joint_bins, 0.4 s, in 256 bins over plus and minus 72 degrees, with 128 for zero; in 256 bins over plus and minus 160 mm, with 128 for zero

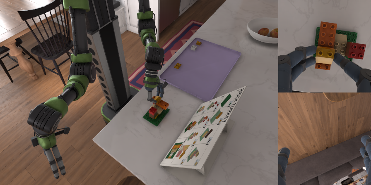R joints 55 29 88 -32 -115 -54, 387 -744 183, 27 -40 -88, 94 -6 32, 126, tips 0 -75 146, 12 74 147, -12 74 147. L joints -46 21 86 16 -70 133, 499 -209 104, 25 4 -97, 6 -100 -2, 29, tips 0 23 145, 12 -22 147, -12 -23 146. Torso joints 764. Base. Camera 827 -681 872, -43 45 -78, 78 63 -7

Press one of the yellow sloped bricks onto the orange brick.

128 128 128 128 128 128 255 128 128 128 128 128 128 128 128 128 129 129 137 127 118 134 86 128 135 128 128 121 128 128 122 128 128 128 128 128
